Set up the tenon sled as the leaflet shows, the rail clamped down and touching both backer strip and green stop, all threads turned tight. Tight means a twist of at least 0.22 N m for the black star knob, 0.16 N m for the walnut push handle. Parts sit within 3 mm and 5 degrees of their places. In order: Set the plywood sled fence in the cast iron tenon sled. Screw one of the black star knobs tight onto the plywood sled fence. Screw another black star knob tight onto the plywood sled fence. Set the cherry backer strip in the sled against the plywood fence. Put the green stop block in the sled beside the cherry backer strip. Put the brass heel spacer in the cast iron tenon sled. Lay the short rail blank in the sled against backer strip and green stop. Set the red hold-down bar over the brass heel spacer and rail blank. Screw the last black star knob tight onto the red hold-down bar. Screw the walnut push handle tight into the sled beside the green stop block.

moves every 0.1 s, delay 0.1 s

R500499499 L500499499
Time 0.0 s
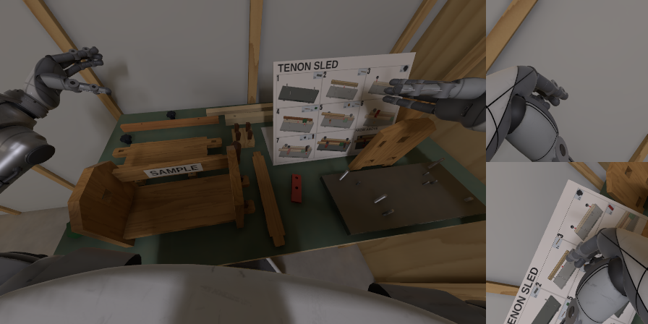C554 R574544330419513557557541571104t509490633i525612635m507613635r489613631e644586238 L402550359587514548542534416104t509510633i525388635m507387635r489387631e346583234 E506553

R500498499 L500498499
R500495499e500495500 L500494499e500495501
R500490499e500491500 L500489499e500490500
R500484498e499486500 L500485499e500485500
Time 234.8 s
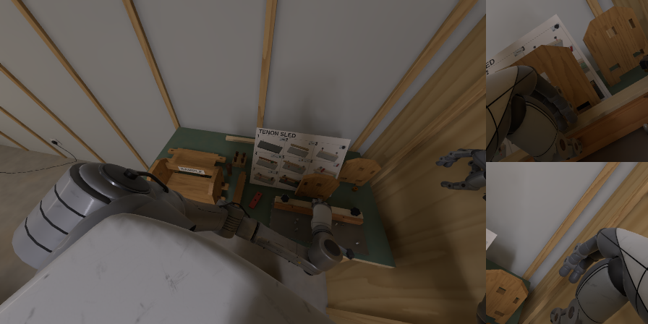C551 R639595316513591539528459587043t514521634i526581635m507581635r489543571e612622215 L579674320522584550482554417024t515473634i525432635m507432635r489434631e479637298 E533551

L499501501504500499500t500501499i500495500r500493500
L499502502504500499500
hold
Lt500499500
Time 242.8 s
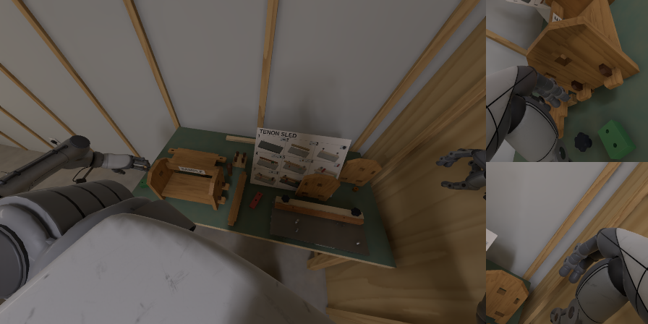C551 R640595316513591539528459587043t514521634i526581635m507581635r489543571e613622215 L365660363496595531403504475098t509506634i525392635m507392635r489391632e354579265 E533551

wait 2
Lt500501500i500499500m500499500r500507500
Lt500502500i500497500m500498500r499535494
Lt500503499i500497499m500497500r500562465
Lt500503499m500497500r500554446
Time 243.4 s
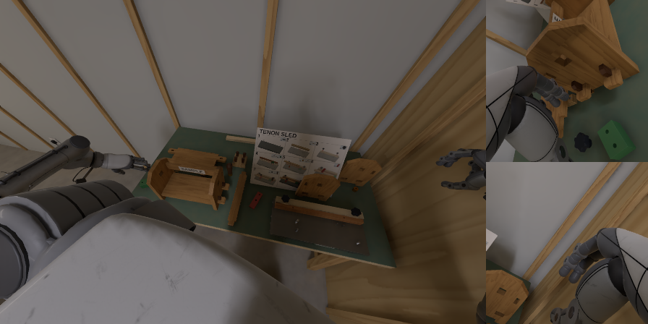C551 R640595316513591539528459587043t514521634i526581635m507581635r489543571e613622215 L365660363496595531403504475103t509508634i525388635m507390635r487429623e354579265 E533551

Lr502527450
Lr501506476
Lm500499500r501501493
Lr500500496
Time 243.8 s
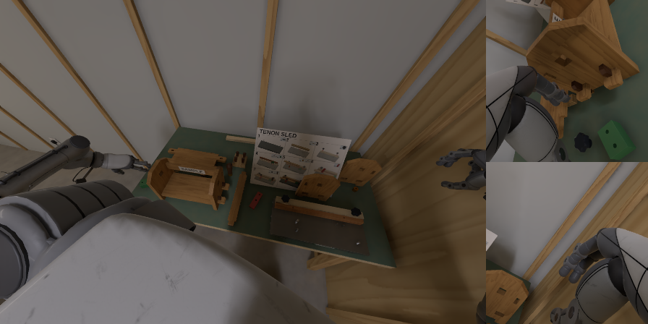C551 R640595316513591539528459587043t514521634i526581635m507581635r489543571e613622215 L365660363496595531403504475104t509510633i525393636m507388635r489458575e354579265 E533551

L501500499t500498501i501497499m500502500
L501502499
L500505499t501495501i501498499m500503500
L500506499i500499499m500504500
L500507498t501495500i500499499m500505500
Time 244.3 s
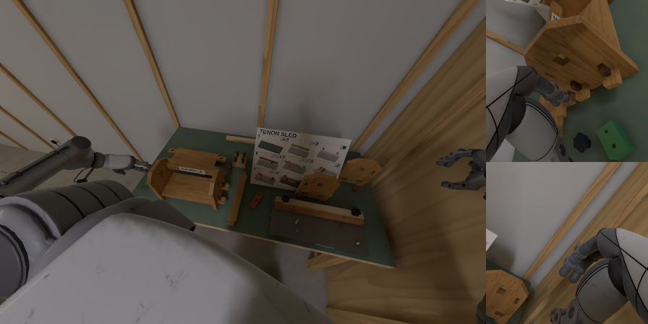C551 R640595316513591539528459587043t514521634i526581635m507581635r489543571e613622215 L366662363496595531403504475098t509507634i526394637m507390635r489457572e355581266 E533551

L501507498t501496500i500497498m500505500
L501507499t501496500i500499498m500505500
L500507499t501496500i500502498m500505500
L500507499t500496500i500495498m500502500r500500499
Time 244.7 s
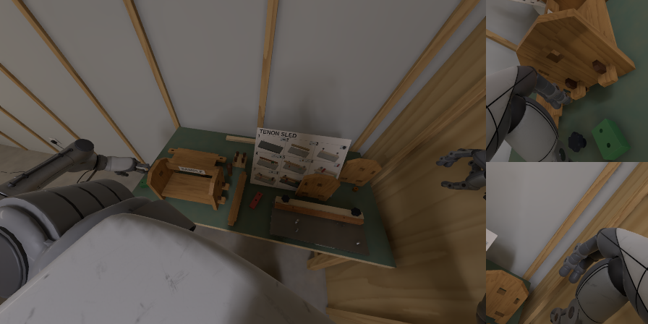C551 R640595316513591539528459587043t514521634i526581635m507581635r489543571e613622215 L366665363496595531403504475088t510501634i525396637m507397635r489457572e356583266 E533551

L500507499t500499500i500495499m500501500
L501507499t500498500i500499500m500504500
L501507499t501496500i500507500m500505500
L500508498i500510500m500505500r500500501
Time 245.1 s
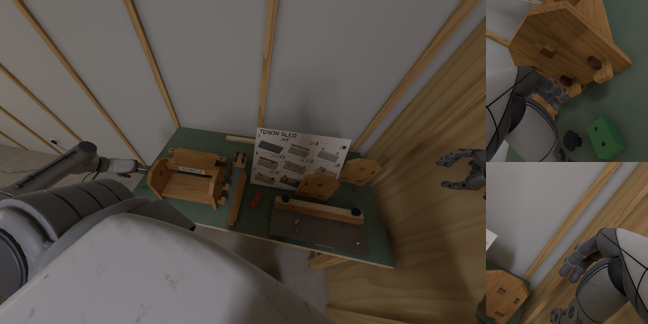C551 R640595316513591539528459587043t514521634i526581635m507581635r489543571e613622215 L366669363496595531403504475085t511498634i525394636m507400635r489457571e357586267 E533551

L500509498t501496500i500511500m500505500
L501512499t501496500i500510500m500505500
L501516499t501496500i500504500m500505500e504508506
L500520499t501496500i500504500m500505500
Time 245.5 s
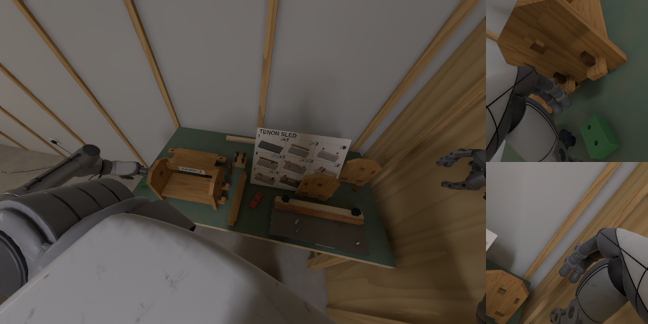C551 R640595316513591539528459587043t514521634i526581635m507581635r489543571e613622215 L366674363496595531403504475069t511493634i525408636m507407635r489457572e358589269 E533551

L500521499t501496500
L500520498t500497500i500502500m500501500r500500499
L500516498t500493500i500504500m500503500r500500497
L500510499t500499500i501499500m500501500r500500499
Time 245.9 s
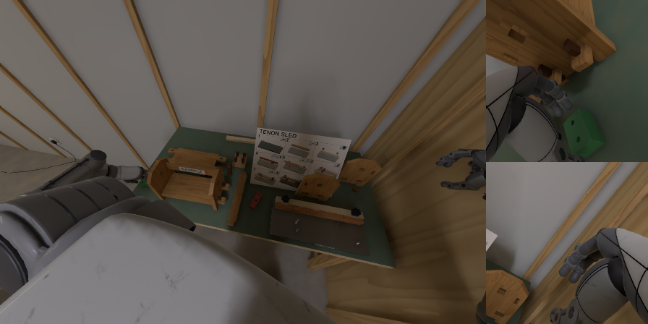C551 R640595316513591539528459587043t514521634i526581635m507581635r489543571e613622215 L366683363496595530403504475062t512489634i525410636m507410635r489457571e361595271 E533551

L501503499i501500500m500499500r500500501
Lm500499500
Lt500501500
hold
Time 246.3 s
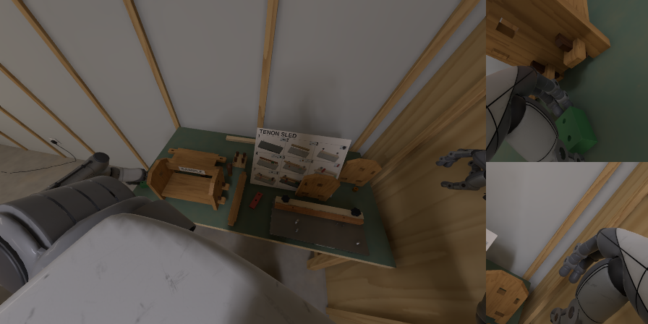C551 R640595316513591539528459587043t514521634i526581635m507581635r489543571e613622215 L366685363496595531403504475061t512488634i526410636m507411635r489457572e362596271 E533551

Lt501496500i500503500m500503500
L500499499t501495500i500505500m500505500
Lt501495500m500505500
Lt501496500i500505500m500505500
Lt501496500i500505500m500505500
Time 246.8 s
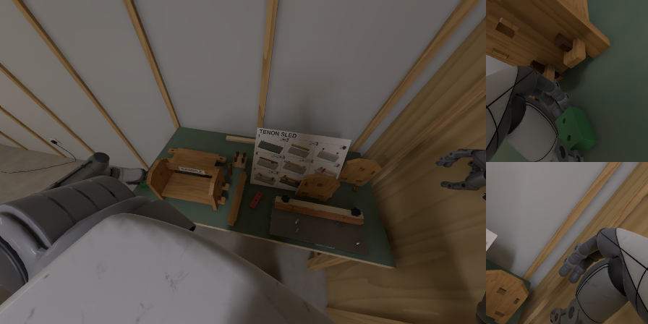C551 R640595316513591539528459587043t514521634i526581635m507581635r489543571e613622215 L366685363496595531403504475051t513483634i526416636m507416635r489457572e362596271 E533551

Li500506500m500505500
Lt500501500i500506500m500500499
Lt500496500i499502500m500501500r500500499
Lt501490499i499503499m500503499r500500497
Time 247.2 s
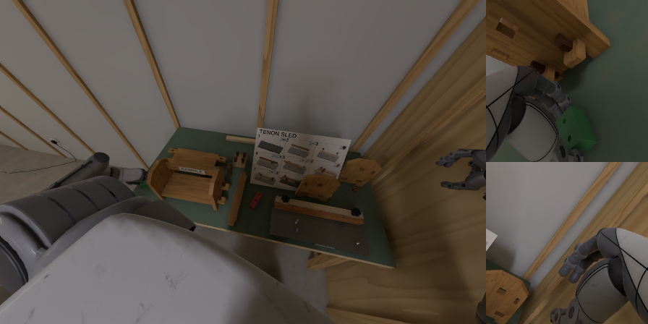C551 R640595316513591539528459587043t514521634i526581635m507581635r489543571e613622215 L366685363496595531403504475048t513483634i526420636m507418635r489457571e362596271 E533551

Lt501483498i499505499m500507499
Lt501485497r500500497
Lt501485497i499509498m500508498r500500497
Lt501485497r500500497
Lt501486498r500500497
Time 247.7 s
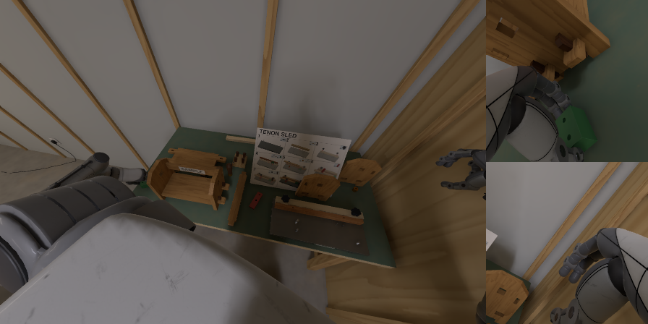C551 R640595316513591539528459587043t514521634i526581635m507581635r489543571e613622215 L366685363496595531403504475045t513481634i526419635m507419635r489457567e362596271 E533551

Lt501485498i499508499r500499497
L500495499t501485498r500499497
L500489499t501484497r500499497
L501478502t501484498r500499497
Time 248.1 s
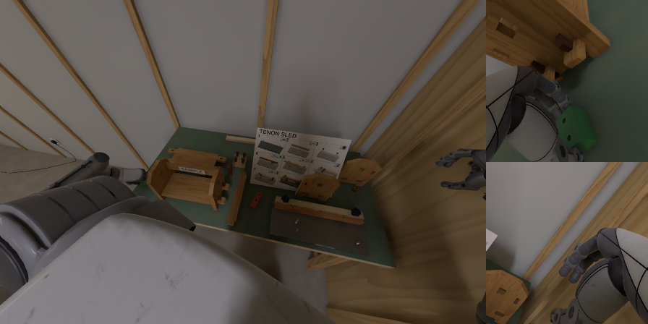C551 R640595316513591539528459587043t514521634i526581635m507581635r489543571e613622215 L366684363496595530403504475045t513481634i526420635m507419635r489456563e361595270 E533551

L503465506500501501500t501485498
L506458518500504503500t501485498r500499499e488471513
L511458533499507504500t501485498r500498499
L515463546498508505500t501484498
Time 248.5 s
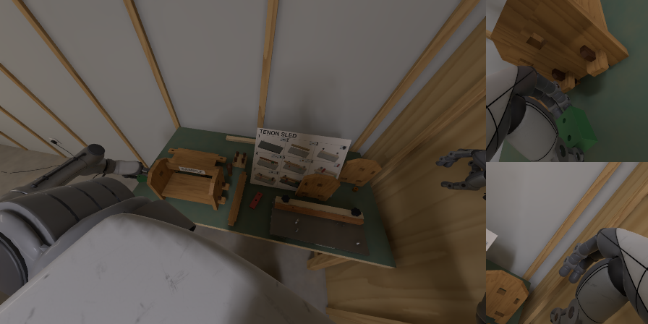C551 R640595316513591539528459587043t514521634i526581635m507581635r489543571e613622215 L367670369494595531402501479045t513481634i526420635m507419635r489455561e357584276 E533551

L517468553498509505500t501484498
L522470552498510505500t501484497
L528469547498510505500t501485497e512483553
L538468537498510504500t501485497
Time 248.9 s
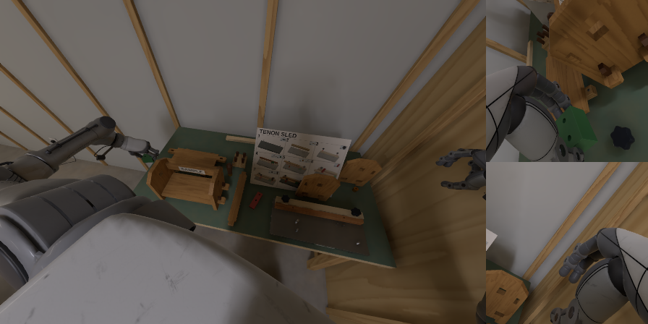C551 R640595316513591538527460587043t514521634i526581635m507581635r489543571e613622214 L376657390491596528401493493045t513481634i526420636m507419635r489453560e361578298 E533551

L548467524498509503500t501485498
L554471509498507501500t501485498
L557474497499506499500t500485498i500507499
L559477489499505497500t500484497
